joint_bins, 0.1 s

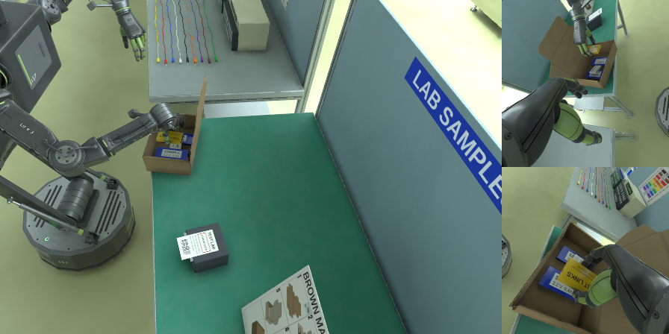R joints 66 25 -63 74 91 -74 -49, 532 -48 121, 0 -1 -100, 3 100 -1, 46, tips 16 17 125, 23 77 125, 7 77 125, -11 43 56, -22 42 51. L joints 32 89 -17 137 97 -64 5, 335 254 254, 0 0 -100, -72 70 0, 81, tips 15 1 125, 24 -95 126, 6 -95 125, -10 -41 66, -21 -39 59. Torso joints 436. Base. Camera 795 -986 1117, 3 64 -77, 99 6 10

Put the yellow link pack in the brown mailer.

122 126 127 122 126 133 121 81 128 128 128 128 128 128 128 128 128 128 128 128 128 128 128 128 128 128 128 128 128 128 216 128 128 128 128 128 128 128 128 128 128 128 128 128 128 128 128 128 128 128
